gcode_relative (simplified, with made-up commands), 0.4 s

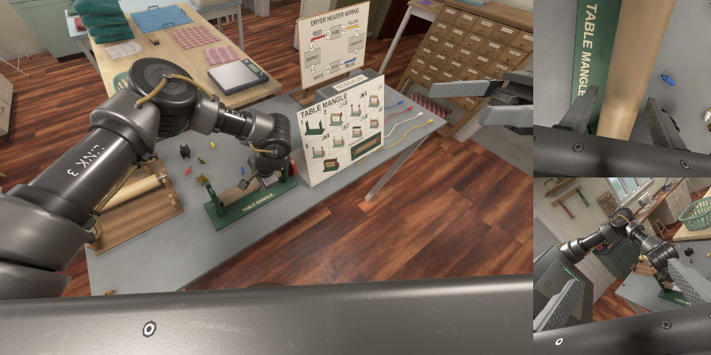R 348 -280 521, 15 98 -12, 92 -18 -34, 110. L 519 6 80, 26 15 -95, 83 47 30, 60. Base. Camera 121 -4 693, 56 -3 -83, -5 -100 0

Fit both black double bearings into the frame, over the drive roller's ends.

T1 G91 G1 X50.3 Y44.5 Z-44.8 A-10.4 B8.9 C-5.7 S110.0
T2 G91 G1 X-2.8 Y8.7 Z38.0 A2.2 B0.2 C-8.7 S60.1
